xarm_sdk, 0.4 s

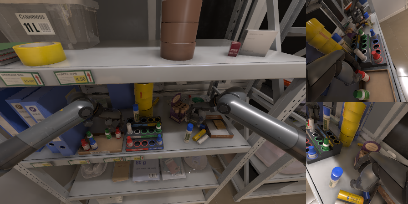R 585 -183 1104, -10 15 -98, 85 53 0, 35, tips 17 22 123, 26 73 125, 6 72 125, -13 40 66. L 531 212 1082, 0 0 -100, -59 81 0, 7, tips 17 -35 123, 25 -61 125, 6 -57 125, -13 -40 62. Base. Camera 138 5 1534, 81 4 -58, 5 -100 0
right.set_servo_cartesian([585.4, -183.3, 1104.0, -179.9, -10.3, 122.1])
right.set_gripper_position(306)
right.move_thumb(17.0, 21.5, 123.2)
right.move_index(25.9, 72.8, 124.6)
right.move_middle(5.6, 72.4, 124.9)
right.move_ring(-13.1, 40.1, 66.4)
left.set_servo_cartesian([530.7, 211.5, 1082.3, 180.0, 0.0, -144.0])
left.set_gripper_position(63)
left.move_thumb(17.0, -35.0, 123.1)
left.move_index(24.7, -60.6, 124.8)
left.move_middle(5.6, -56.7, 124.6)
left.move_ring(-13.2, -40.4, 61.7)
base.move(0.0, 0.0, 0.0)

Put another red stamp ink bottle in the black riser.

right.set_servo_cartesian([585.4, -183.4, 1104.0, -179.9, -10.3, 122.1])
right.move_thumb(17.1, 22.2, 123.2)
right.move_index(25.6, 72.9, 124.6)
right.move_middle(5.6, 71.7, 124.8)
right.move_ring(-13.4, 40.8, 65.8)
left.set_servo_cartesian([530.9, 211.8, 1101.5, 180.0, 0.0, -144.0])
left.set_gripper_position(0)
left.move_thumb(18.5, -49.6, 117.9)
left.move_index(23.7, -51.5, 122.2)
left.move_middle(5.6, -49.4, 121.2)
left.move_ring(-13.2, -40.9, 58.5)
base.move(-0.2, 0.0, 0.0)
